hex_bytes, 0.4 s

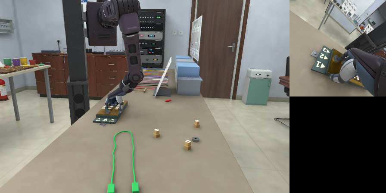R -130 321 859, 0 100 0, -93 0 37, 31, tips 12 16 104, 9 83 104, 5 37 62, -8 34 55, -18 33 50. Base. Camera 359, 0 28 96, 100 -1 0

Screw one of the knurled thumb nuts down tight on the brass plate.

7F87FF7FE800800800C3080080080081D74E7EB800800800800800800800800800800800800
